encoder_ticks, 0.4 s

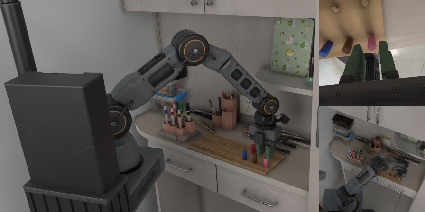R joints 54 51 88 0 41 -31, 364 -412 65, 0 0 -100, -38 -92 0, 25. Torso joints 504. Base. Camera -865 -592 776, 84 39 -38, 37 -92 -11
2659,2630,3053,2052,2509,1690,25,504,0,0,2048

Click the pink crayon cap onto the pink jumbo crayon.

2659,2639,3052,2051,2500,1691,25,503,0,0,2048
